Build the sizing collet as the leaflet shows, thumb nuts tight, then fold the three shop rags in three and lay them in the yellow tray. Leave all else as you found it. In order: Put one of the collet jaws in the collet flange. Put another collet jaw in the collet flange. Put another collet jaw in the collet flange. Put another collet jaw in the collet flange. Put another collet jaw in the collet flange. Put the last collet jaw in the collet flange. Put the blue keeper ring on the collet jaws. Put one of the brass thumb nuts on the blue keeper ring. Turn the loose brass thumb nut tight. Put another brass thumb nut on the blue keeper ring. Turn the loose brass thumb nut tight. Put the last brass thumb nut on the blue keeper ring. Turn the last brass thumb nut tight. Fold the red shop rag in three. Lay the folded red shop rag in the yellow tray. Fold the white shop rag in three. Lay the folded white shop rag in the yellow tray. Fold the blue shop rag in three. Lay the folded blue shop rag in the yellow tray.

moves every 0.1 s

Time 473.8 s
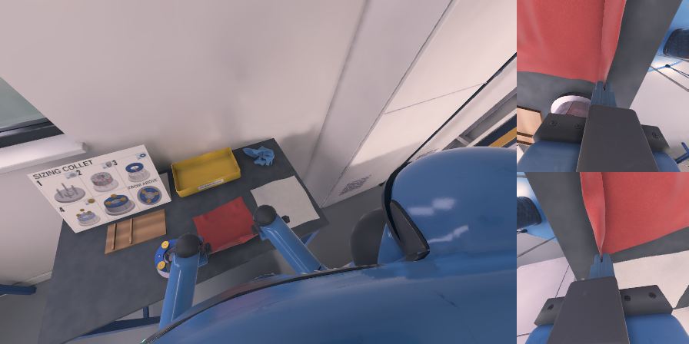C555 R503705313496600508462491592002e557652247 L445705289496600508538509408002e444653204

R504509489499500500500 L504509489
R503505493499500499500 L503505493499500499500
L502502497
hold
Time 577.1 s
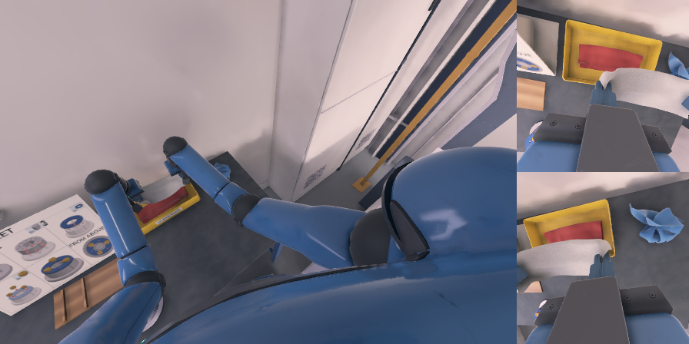C555 R416668365473594520577509563004e493626304 L379668336484595528579496561004e425645256

R470489504501500502500 L471489504
R471489504 L471489504501500501500
R471488504501500501500 L470489504501500502500
R472489503502499501500 L472490503
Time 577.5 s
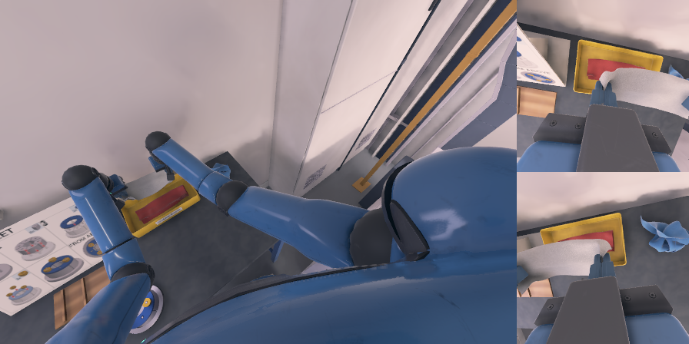C555 R402663367471593521577509563004e483613307 L365663338482594530579496561004e418641260

R479492503 L480492502501500501500
R488495502 L488495501
R495497500500500501500 L495497501
hold
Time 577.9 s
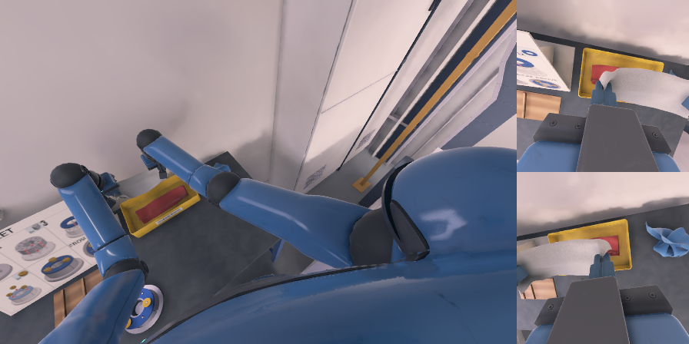C555 R396661368470593522577509563004e479605309 L359661338482593531579495561004e414638262

R501499500
hold
L500500499
hold
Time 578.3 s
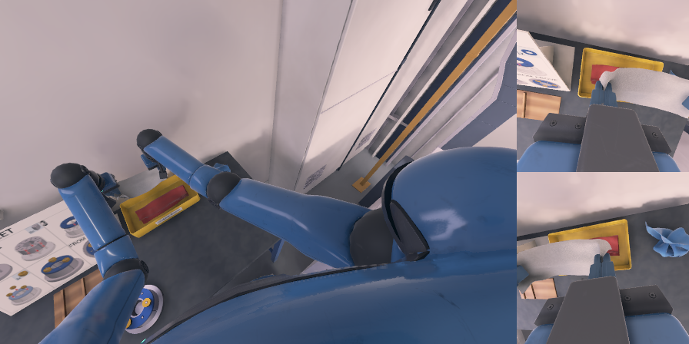C555 R396661368470593522577510563004e479605308 L359661338481593531579496561004e414638262

hold
hold
L500500500
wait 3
R500503500e500503500 L500502499e500503500
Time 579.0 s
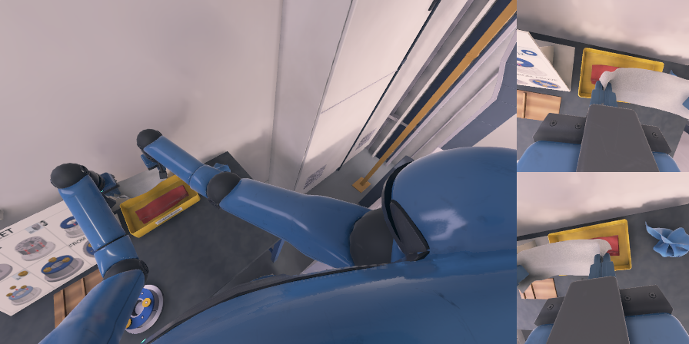C555 R396661368470593522577510563004e479605308 L359661338481593531579496561004e414638262

R500508500e500508500 L500508499e500508500
R500513500e500514500 L500514500e500514500
R500518500e500519500 L500518500e500518500
R500523500e500520500 L500522500e500521499
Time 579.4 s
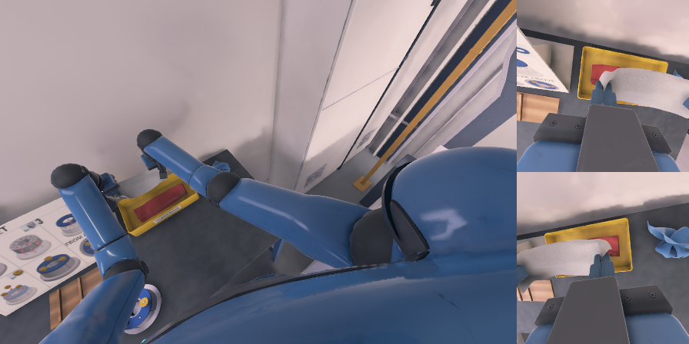C555 R396661368470593522577510563004e479605309 L359662338481593531579496561004e414638262

R500525500e500520500 L500525500e501521499
R500522500e500520500 L500523500e500520499
R500519499e500520500 L501519499e500520500
R501519499e500520500 L501518499e500520500
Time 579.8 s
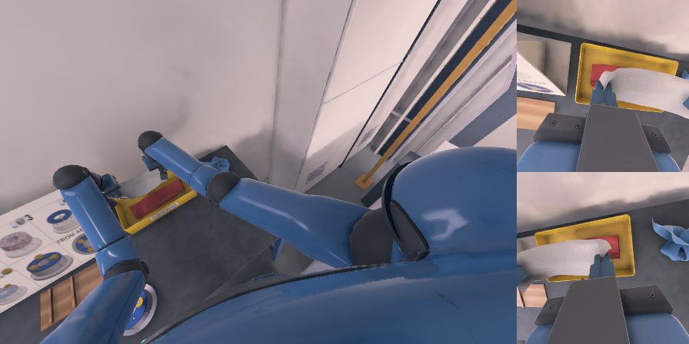C555 R396663368470593522577510563004e479605308 L359663338482593531579496561004e415639261

R501518500e500520500 L500518500e499519500
R500518500e500519500 L500519500e499519501
R500519500e500519500 L500520500e500520500
R500519500e500520500 L500519500e500520500
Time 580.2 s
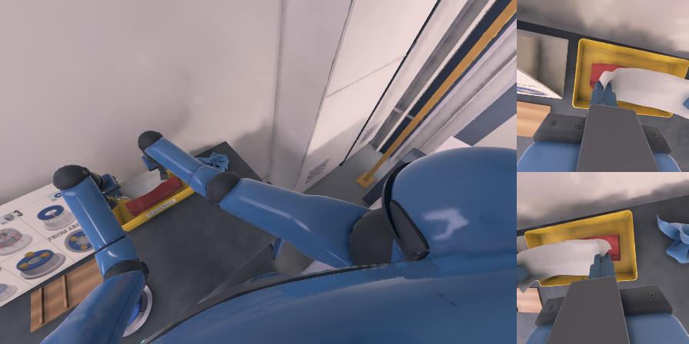C555 R396663368470593522577510563004e479605309 L359663338481593531579496561004e414639261

R500519500e500520500 L500518500e499520500
R500519500e500520500 L500518500e499520500
R500519500e500520500 L501519499e500520500
R500520500e500520500 L501520499e500520500
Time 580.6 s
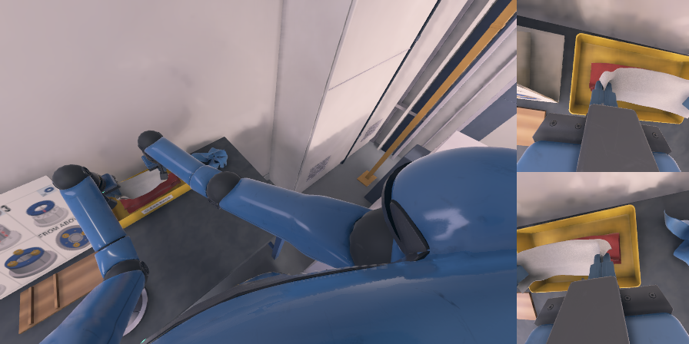C555 R396663368470593522577510563004e479606309 L359663338481593531579496561004e414640261

R500519499e500521500 L500520500e500520500
R500519499e500521499 L500519500e499520500
R501519500e500521500 L500518500e499520500
R501516500e500521500 L500516500e499519501
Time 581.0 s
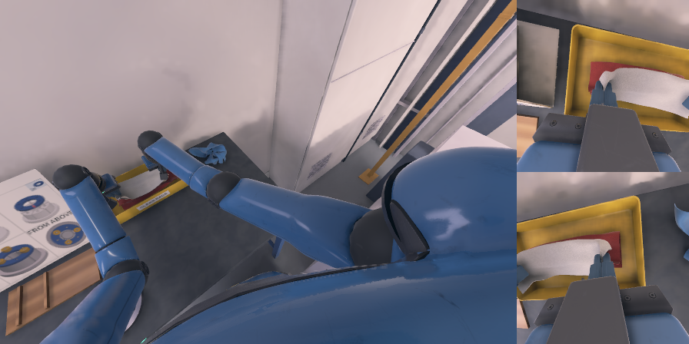C555 R396663368470593522577510563004e479606309 L359663338481593531579496561004e414640261

R500511500e500517500 L500511500e498516502
hold
hold
L501500499
